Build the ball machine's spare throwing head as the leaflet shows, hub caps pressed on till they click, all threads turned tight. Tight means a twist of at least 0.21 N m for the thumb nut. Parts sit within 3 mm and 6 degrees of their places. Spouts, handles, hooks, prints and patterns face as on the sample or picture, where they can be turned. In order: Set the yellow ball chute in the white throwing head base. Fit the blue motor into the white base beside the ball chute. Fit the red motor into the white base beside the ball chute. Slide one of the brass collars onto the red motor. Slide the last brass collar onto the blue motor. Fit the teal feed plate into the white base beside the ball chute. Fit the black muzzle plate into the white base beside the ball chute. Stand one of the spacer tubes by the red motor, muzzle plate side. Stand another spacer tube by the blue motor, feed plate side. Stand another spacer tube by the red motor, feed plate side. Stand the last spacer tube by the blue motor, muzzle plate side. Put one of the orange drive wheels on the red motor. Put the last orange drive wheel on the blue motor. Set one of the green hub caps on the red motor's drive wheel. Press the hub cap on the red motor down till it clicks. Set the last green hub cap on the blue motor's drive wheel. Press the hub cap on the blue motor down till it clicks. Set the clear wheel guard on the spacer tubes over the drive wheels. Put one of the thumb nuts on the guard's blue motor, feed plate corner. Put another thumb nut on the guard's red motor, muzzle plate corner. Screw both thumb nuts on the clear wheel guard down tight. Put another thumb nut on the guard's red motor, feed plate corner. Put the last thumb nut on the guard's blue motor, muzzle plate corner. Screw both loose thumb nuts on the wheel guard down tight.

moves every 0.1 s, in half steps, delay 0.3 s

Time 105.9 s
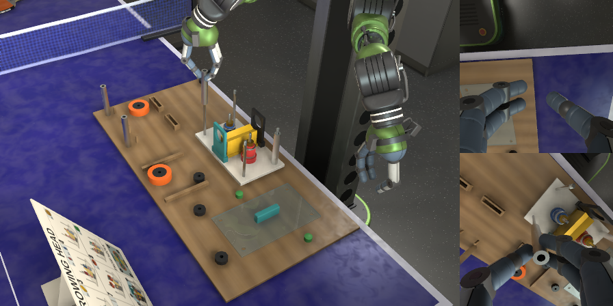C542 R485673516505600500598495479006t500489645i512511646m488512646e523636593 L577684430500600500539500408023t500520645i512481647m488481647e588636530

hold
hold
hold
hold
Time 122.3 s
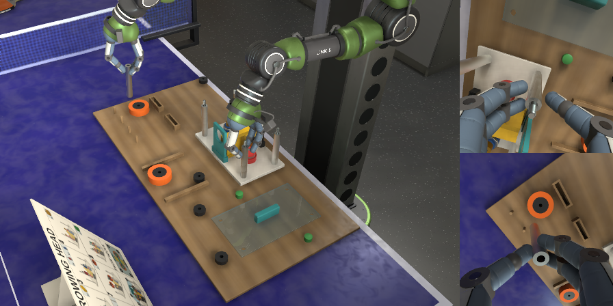C542 R434684540502600499600498507005t500489644i512510646m488512646e516636598 L511700474505600503428505431021t500519645i512481646m488482646e599636520

R638460483500500494500 L404476505499496502500i500486500m500486500
R637460480498500493500 L378524504499494502500
R637460480498500493500 L367552505497494503500
R637460480499500492500 L366568507
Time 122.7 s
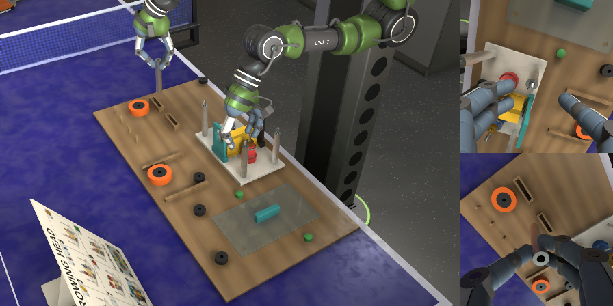C542 R456677536504600499600496507005t500489644i512510646m488512646e524638604 L507689474504600503428505431057t500538645i512464647m488464647e597637519

R639460482 L366572507498496506500
R638460483500500494500 L369574507498496506500
R633464482500500494500 L371572506498496506500
R615482485500500494500 L381566507498496506500
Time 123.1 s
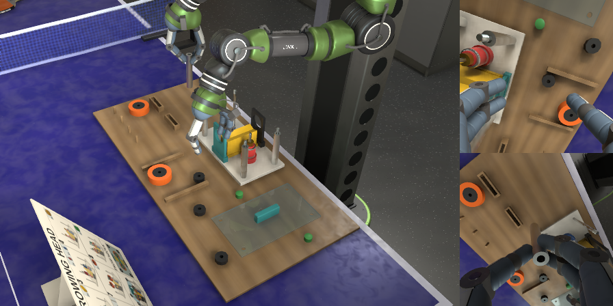C542 R477671533507600499600493507005t500489644i512510646m488512646e528638610 L488695474504600502430504429070t500544645i512457647m488457647e580638512

R594504488 L398558506496496505500
R562522492 L425548505
R535528496 L453540502
R515522497500500497500 L477526502
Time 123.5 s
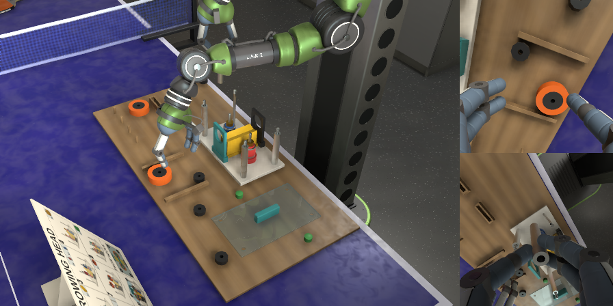C542 R497665531509600499599491507005t500489644i512510646m488512646e528638612 L467707475502600501432502427070t500544645i512457647m488457647e561634508

R507514501
hold
hold
hold
